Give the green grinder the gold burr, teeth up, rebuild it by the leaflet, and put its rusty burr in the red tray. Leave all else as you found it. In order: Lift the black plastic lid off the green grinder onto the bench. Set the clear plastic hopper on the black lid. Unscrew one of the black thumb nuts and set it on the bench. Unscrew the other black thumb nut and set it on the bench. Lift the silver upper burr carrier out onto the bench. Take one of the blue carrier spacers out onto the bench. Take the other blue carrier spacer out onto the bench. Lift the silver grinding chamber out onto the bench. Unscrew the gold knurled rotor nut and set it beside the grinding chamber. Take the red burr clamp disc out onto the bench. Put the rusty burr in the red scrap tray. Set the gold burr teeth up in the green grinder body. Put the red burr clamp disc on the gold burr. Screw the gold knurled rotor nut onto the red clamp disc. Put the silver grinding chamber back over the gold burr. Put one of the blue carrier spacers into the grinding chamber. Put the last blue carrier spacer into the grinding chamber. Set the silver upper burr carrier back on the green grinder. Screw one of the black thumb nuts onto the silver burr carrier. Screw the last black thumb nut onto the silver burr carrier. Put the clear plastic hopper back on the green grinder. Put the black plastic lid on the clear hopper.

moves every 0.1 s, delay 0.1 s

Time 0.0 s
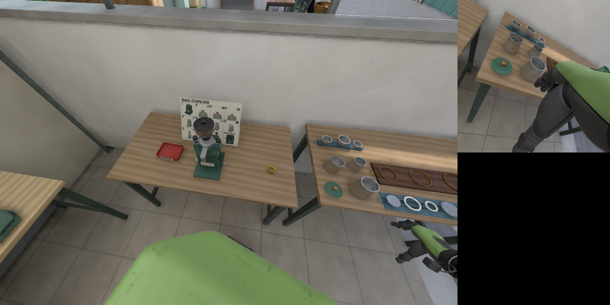C555 R641651263500600500547500588096t515488623i521606624m504606625r487607622e618544199 E527555

hold
B500500502
B501500509
B502500518
B502500527
R500500502 B503500535
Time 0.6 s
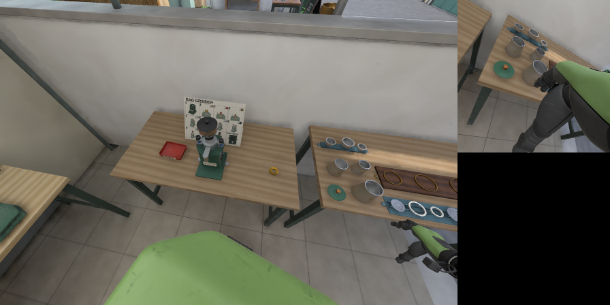C555 R641651263500600500547500588096t515488623i521606624m504606625r487607622e618544199 E527555

R499499502 B504500543
B505500551
B505500557
B505500563
B506500569
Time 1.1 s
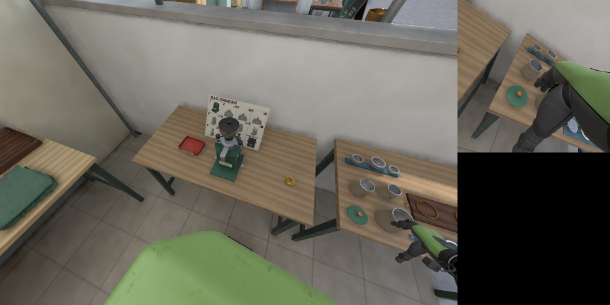C555 R640650263500600500547500588096t515488623i521606624m504606625r487607622e618544199 E527555

B507500574
B507501577
B507501580
R499499501 B507501582
B508501583
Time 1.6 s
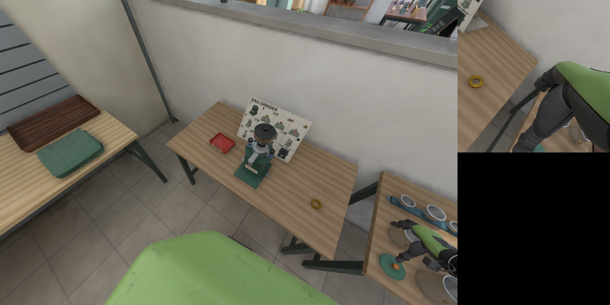C555 R640650263500600500547500588096t515488623i521606624m504606625r487607622e618544199 E527555

B508501584
B507501582
B507501579
B507501577
B507501573
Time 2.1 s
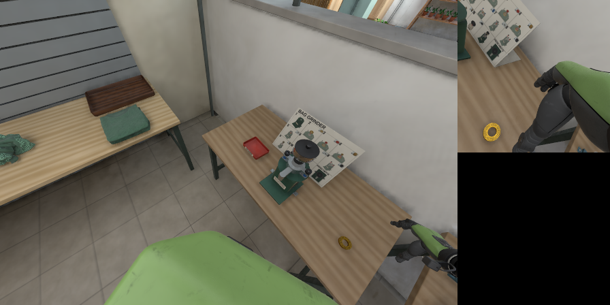C555 R640650263500600500547500588096t515488623i521606624m504606625r487607622e618544199 E527555

B506501568
B505501562
R500500499 B505501557
B504500550
B504500543
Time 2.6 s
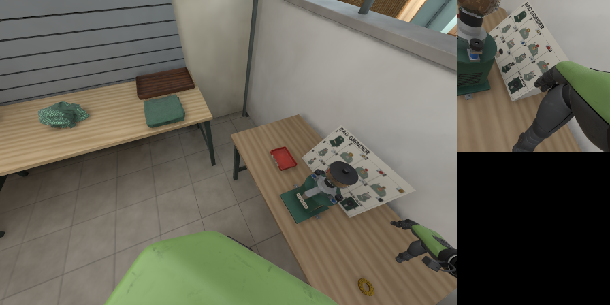C555 R640650263500600500547500588096t515488623i521606624m504606625r487607622e618544199 E527555

B503500535
R500500499 B502500527
B501500518
B501500509
R500500498
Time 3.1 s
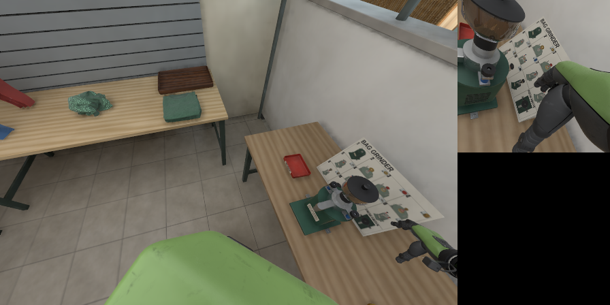C555 R641650263500600500547500588096t515488623i521606624m504606625r487607622e618544199 E527555

R500500499
hold
hold
E497500
E482500
E455499
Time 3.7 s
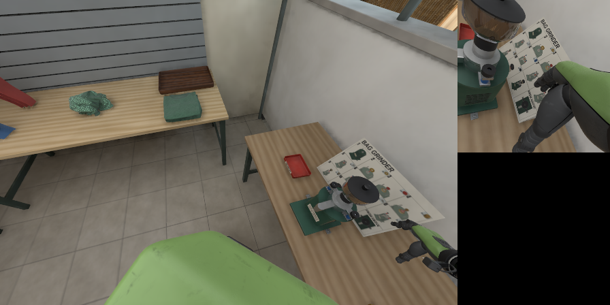C555 R640651264500600500546500589096t515488623i521606624m504606625r487607622e618544199 E527555

E422498
E391497
R500500500 E368496
E355496
E354496
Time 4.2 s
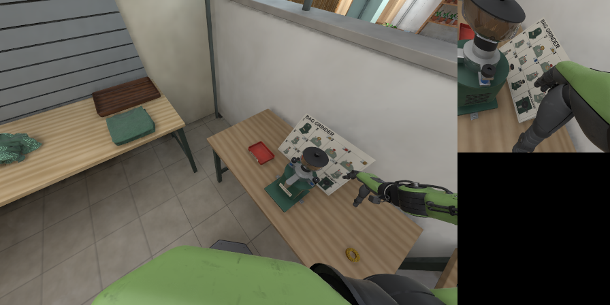C554 R609651329500600500499500600096t515488623i521606624m504606625r487607622e620544261 E499554

E365496
E387497
E418498
hold
hold
